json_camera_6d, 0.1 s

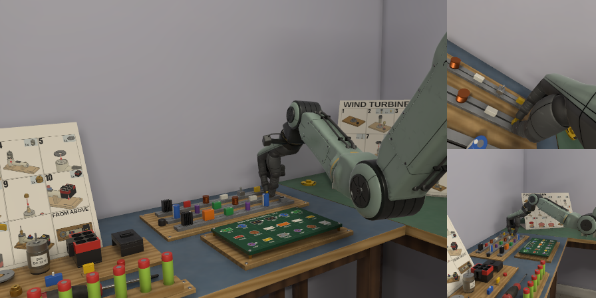R 132 113 1136, -1 97 25, -38 -24 89, 0, tips 20 44 150, 22 70 151, 8 53 89, -13 48 80. Base. Camera 1104, -4 -98 -18
{"arm": {"position": [0.132, 0.113, 1.136], "rotation": [-0.923, 0.091, -0.373, -0.384, -0.236, 0.893], "gripper": 0.000, "thumb": [0.020, 0.044, 0.150], "index": [0.022, 0.070, 0.151], "middle": [0.008, 0.053, 0.089], "ring": [-0.013, 0.048, 0.080]}, "base": [0.000, 0.000, 0.000]}

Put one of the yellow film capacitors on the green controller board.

{"arm": {"position": [0.132, 0.110, 1.135], "rotation": [-0.923, 0.091, -0.373, -0.384, -0.235, 0.893], "gripper": 0.000, "thumb": [0.021, 0.055, 0.146], "index": [0.024, 0.060, 0.147], "middle": [0.008, 0.053, 0.085], "ring": [-0.013, 0.048, 0.076]}, "base": [0.000, 0.000, 0.000]}
